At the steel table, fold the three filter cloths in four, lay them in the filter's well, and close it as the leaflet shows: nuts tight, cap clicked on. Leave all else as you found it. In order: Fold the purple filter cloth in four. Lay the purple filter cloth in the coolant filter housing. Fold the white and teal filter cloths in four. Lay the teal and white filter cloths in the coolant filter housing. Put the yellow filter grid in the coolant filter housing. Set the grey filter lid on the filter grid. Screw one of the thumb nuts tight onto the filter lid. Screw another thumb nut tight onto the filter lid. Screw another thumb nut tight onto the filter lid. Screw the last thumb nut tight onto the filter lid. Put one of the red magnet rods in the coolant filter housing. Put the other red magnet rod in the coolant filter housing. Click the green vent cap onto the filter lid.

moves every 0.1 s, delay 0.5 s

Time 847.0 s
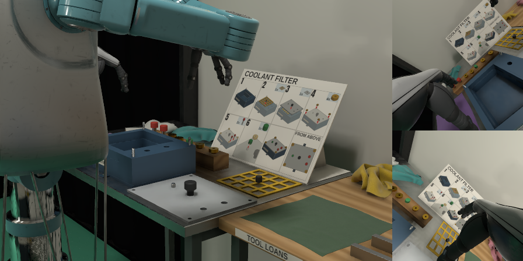C514 R508562616500600500578500562096t515488623i521606624m504606625e520524535 L434574659500600500422500438096t515512623i521394624m504394625e360572635

hold
B500502500
B500509500
B500517500
B500526500
B500535500
B500542500
B500548500
B500554501
B500559501
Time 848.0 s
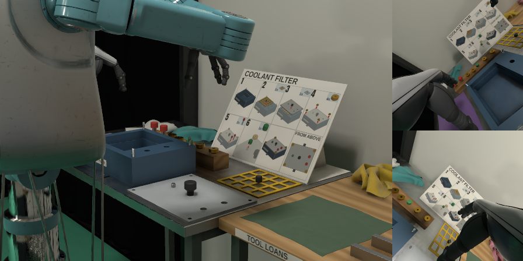C514 R505562620500600500578500562096t515488623i521606624m504606625e518524538 L431574663500600500422500438096t515512623i521394624m504394625e358572638

B500563500
B500566500
B500568500
B500569500
B500569500
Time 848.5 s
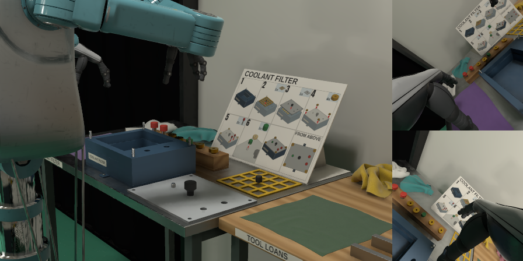C514 R489562641500600500578500562096t515488623i521606624m504606625e503524557 L415574683500600500422500438096t515512623i521394624m504394625e343572657

B500567501
B500564501
B500561500
B500557500
B500551500
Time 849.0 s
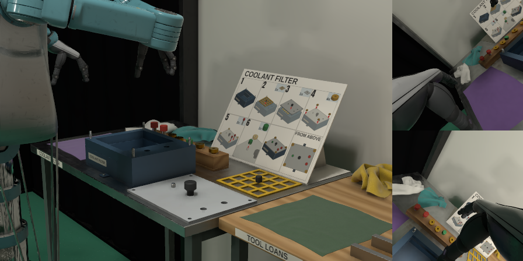C514 R466562670500600500578500562096t515488623i521606624m504606625e480524586 L391574713500600500422500438096t515512623i521394624m504394625e320572685

B500545500
B500538500
B500530500
B500522500
B500514500
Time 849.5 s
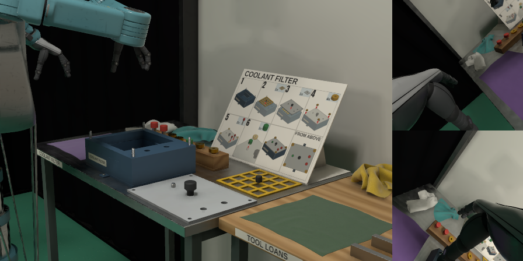C514 R444562697500600500578500562096t515488623i521606624m504606625e458524613 L369574739500600500422500437096t515512623i521394624m504394625e298572713

hold
hold
hold
hold
hold
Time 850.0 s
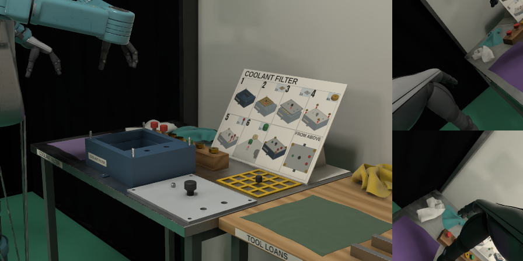C514 R434562710500600500578500562096t515488623i521606624m504606625e446524628 L359574753500600500422500437096t515512623i521394624m504394625e286572728

hold
R499501500501500501500
R496502501502501503500
R492505504504502507500
R487507506507502511500e500506496
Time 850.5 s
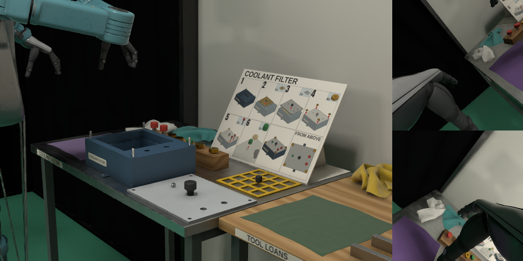C514 R433562711500600500578500562096t515488623i521606624m504606625e445524629 L359574753500600500422500437096t515512623i521394624m504394625e285572729

R483508507509503514500e501507493
R478509508510505519500e500510492
R474508509512506523500e499513490
R470506509514508527500e499515487
R467503509514510532500e498517486
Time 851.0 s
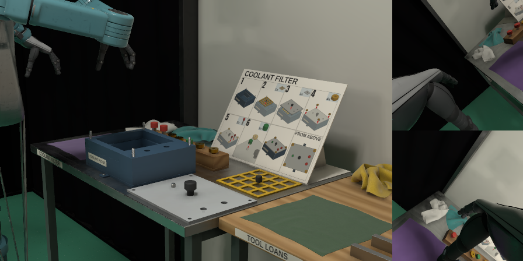C514 R430563712493600504579503561096t515488623i521606624m504606625e445526629 L358574753500600500422500437096t515512623i521394624m504394625e285572729

R466498509514512537500e497519485
R466493508514513541500e496520482
R467487506513515545500e495521480
R472480504511517550500e494521479
R478474502510518554500e493521477
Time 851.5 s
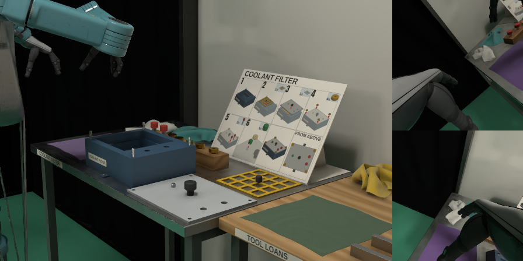C514 R415566717456585527580524555096t515488623i521606624m504606625e445531624 L358574753500600500422500437096t515512623i521394624m504394625e285572729

R486469499509518558500e492520476
R494463497508517561500e491519477
R501457496507514565500e491518480
R509452495507511568500e491515484
R520449495507509570500e491513489
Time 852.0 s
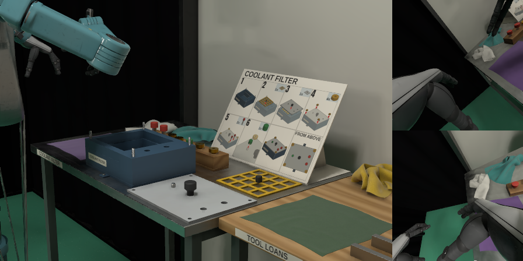C514 R398559722423530556559566546096t515488623i521606624m504606625e442542615 L358574753500600500422500437096t515512623i521394624m504394625e285572729

R531450495508507572500e490512493
R541458494508507573500e491511498
R551471494508508573500e490511500
R554486492508508570500e490512501
R554502490507509567500e490512501
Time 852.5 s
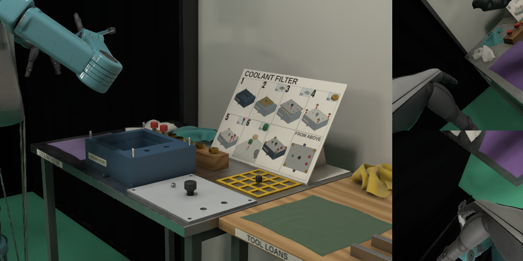C514 R399532721469440574466579550096t515488623i521606624m504606625e438552604 L358574753500600500422500437096t515512623i521394624m504394625e285573729

R551518488506510565500e490511502
R545531487505512562500e491509502
R535542485503513559500e491509502
R524549484502513556500e491508502
R513554482500514552500e491508502
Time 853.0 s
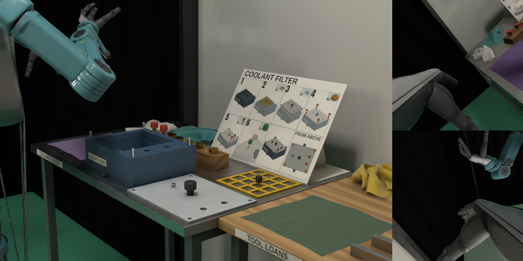C514 R424516717555447565423497563096t515488623i521606624m504606625e434557602 L358574753500600500422500437096t515512623i521394624m504394625e285572729

R503554480497514548500e492507502
R495553479495514544500e492507502
R488548478494514540500e493506502
R483544477493514535500e494505502
R480538477492513531500e495505502
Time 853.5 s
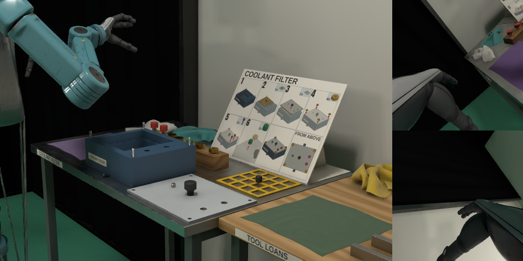C514 R448540708581538545493431572096t515488623i521606624m504606625e429562602 L358574753500600500422500437096t515512623i521394624m504394625e285572729

R479532478492511527500e495504501
R479526479491509523500e495504501
R481520480491508519500e496503501
R483516483492507515500e497502501
R486511486494506511500e498502501
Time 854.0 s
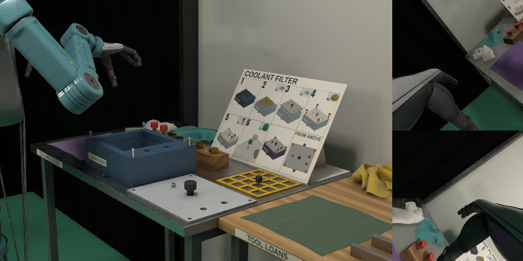C514 R441569695540589522556458571096t515488623i521606624m504606625e425565602 L358574753500600500422500437096t515512623i521394624m504394625e285572729

R489508490495504508500e498502501
R493505494497502506500e499501501
R497502497
hold
hold
